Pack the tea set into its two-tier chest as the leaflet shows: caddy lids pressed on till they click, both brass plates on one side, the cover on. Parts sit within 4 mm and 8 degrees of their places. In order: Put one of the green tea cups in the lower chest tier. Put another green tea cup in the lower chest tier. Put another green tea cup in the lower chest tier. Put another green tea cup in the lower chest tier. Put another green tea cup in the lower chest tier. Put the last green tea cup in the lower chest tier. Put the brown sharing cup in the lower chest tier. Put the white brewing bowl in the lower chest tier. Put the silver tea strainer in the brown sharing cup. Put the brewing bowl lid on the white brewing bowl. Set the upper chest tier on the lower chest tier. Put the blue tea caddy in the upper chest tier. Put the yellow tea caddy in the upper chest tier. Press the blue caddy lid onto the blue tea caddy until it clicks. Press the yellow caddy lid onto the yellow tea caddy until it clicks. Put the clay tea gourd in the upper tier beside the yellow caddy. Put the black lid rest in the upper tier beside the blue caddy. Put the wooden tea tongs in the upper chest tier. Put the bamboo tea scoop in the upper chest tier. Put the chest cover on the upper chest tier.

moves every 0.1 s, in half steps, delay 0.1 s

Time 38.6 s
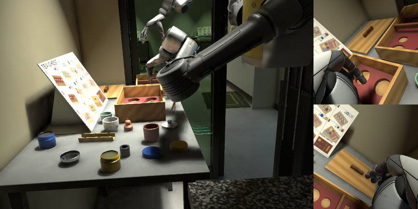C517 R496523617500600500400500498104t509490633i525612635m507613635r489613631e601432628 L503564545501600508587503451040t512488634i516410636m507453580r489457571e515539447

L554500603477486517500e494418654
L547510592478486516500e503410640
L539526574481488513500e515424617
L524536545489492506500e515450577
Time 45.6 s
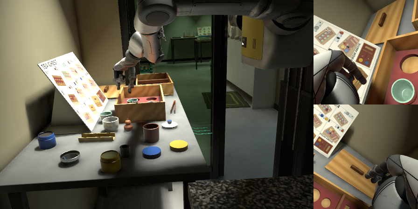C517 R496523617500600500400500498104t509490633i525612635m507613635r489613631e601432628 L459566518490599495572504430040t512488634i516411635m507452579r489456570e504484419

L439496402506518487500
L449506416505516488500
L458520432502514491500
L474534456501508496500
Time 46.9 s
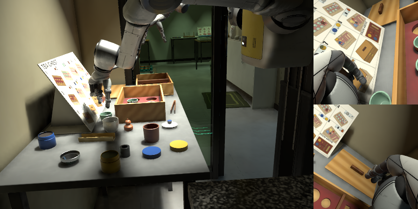C517 R496523617500600500400500498104t509490633i525612635m507613635r489613631e601432628 L444573495500600500561500420040t512488634i516411635m507453580r489457571e506478414

hold
L504498498
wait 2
L503512497
L503530497
L504544498
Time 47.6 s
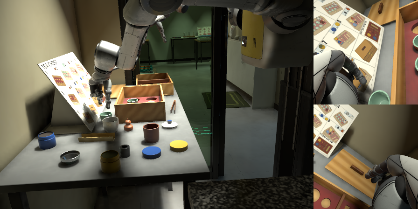C517 R497523617500600500400500498104t509490633i525612635m507613635r489613631e601432628 L445576495500600500561500420040t512488634i516411635m507453580r489457571e506481414

L503548500i500502500e494538513
L501540498t500497500i500505500e495534512
L503526500t501493500i500508500
L504512498t501490500i500510500
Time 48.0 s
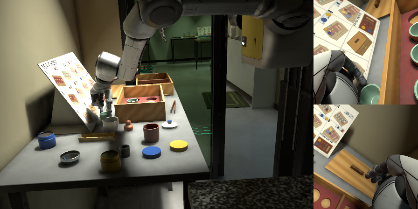C517 R496523617500600500400500498104t509490633i525612635m507613635r489613631e601432628 L444585496500600500561500420035t513486634i516415636m507453580r489457571e505488415

L503502497t501492500i500505500
Lt499503500i500501500
Lt499500499i501506499
Lt500494499i502511498m500500497r500500497
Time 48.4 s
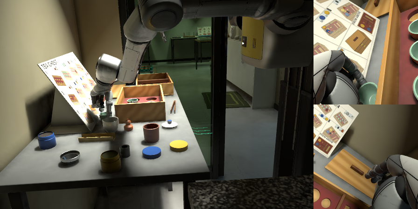C517 R497523617500600500400500498104t509490633i525612635m507613635r489613631e601432628 L444585495500600500561500420031t513483634i516418636m507453580r489457571e505489414

Lt500489499i501513498
L504496498t501488499i501510498m500500496r500500497
L504482498t501486498i501512498m500500497r500500497
L503462500t501486498i501513498m500500497r500500497
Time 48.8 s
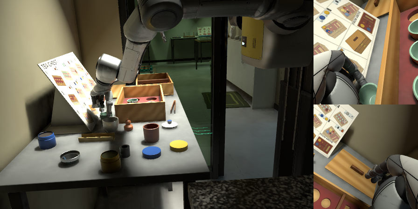C517 R496523617500600500400500498104t509490633i525612635m507613635r489613631e601432628 L445584495500600500561500420029t513483634i517422635m507453576r489456567e505488414

L506436502t501486498m500500497r500500497
L512414505t501487498m500500497r500499497
L521408513t501487498m500500497r500499497e509422505
L533416523t501487498m500500497r500499497e509436505
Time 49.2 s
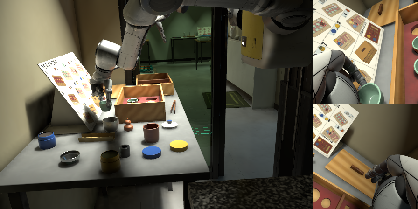C517 R496523617500600500400500498104t509490633i525612635m507613635r489613631e601432628 L446568497500600500561500420029t513482634i516421635m507453572r489456563e507475413

L551444539500498500500t501487498m500500497e505468504
L564474551498496499500t501487498m500499497r500499498e499500504
L574496562498496499500t501487498e491528513
L581510568501496498500t501487498m500499499r500498499e489538519
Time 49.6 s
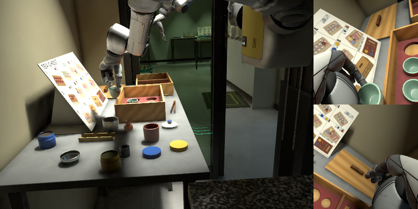C517 R497523617500600500400500498104t509490633i525612635m507613635r489613631e601432628 L456561505500600499562500422029t513482634i516421635m507452568r489455561e507472413

L584514571503496500500t501487498e487540531
L584514568500496500500t501487498
L584516571500496500500t501487498
L583520569500496500500t501487498
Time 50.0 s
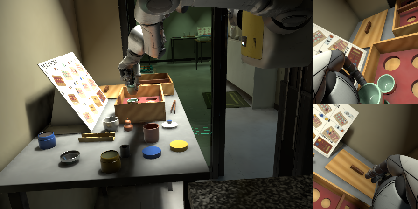C517 R497523617500600500400500498104t509490633i525612635m507613635r489613631e601432628 L476564522500600500565500424029t513482634i516421635m507452568r489453560e504482420

L575530560500496500500t501487498
L563540550t501487498
L542546531501498498500t501487498e497546534
L522542514t501487498
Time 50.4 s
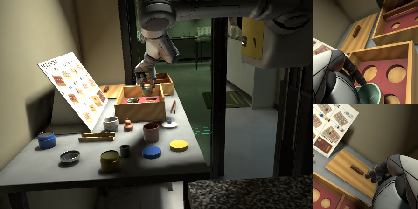C517 R496523617500600500400500498104t509490633i525612635m507613635r489613631e601432628 L489573533500600500567500426029t513482634i516421635m507452568r489453560e503492430

L507526504t501487498
L501508498502500501500t500487498
Lt500487498
Lt500487498
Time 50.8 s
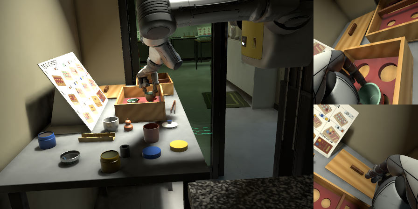C517 R496523617500600500400500498104t509490633i525612635m507613635r489613631e601432628 L489576534500600500567500426029t513482634i516421635m507452568r489453560e503495431

Lt500487498
Lt500487498
Lt500487498
Lt500487498
Lt500487498
Lt500487498i502514497
Lt500487498
Lt500487498
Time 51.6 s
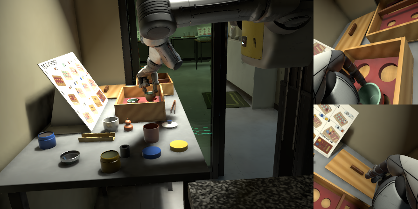C517 R497523617500600500400500498104t509490633i525612635m507613635r489613631e601432628 L489576534500600500567500426029t513482634i516422635m507452568r489453560e503495430

L503508497t500487498
L503526497t500487498
L503534497t500487498
L504530498t500487498
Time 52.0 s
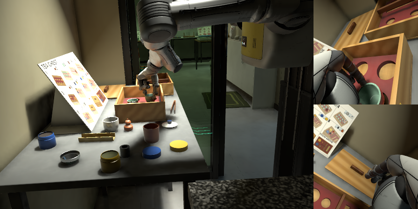C517 R497523617500600500400500498104t509490633i525612635m507613635r489613631e601432628 L489581534500600500567500426030t513483634i517422635m507452568r489453560e503499430

L504518498t500486498
Lt500486498
L501500498t500486498
Lt500486498
Lt500487499
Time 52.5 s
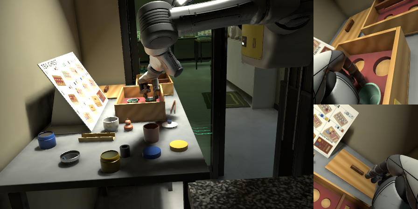C517 R497523617500600500400500498104t509490633i525612635m507613635r489613631e601432628 L489583534500600500567500426030t513483634i517422635m507452568r489453560e503502431

Lt500493499i501507499
L501500498t500499500i500500501
Lt500501500i500499500
hold
Lt500501500i500499499
Lt500501500i500499500
L503486497t499504500i500496500
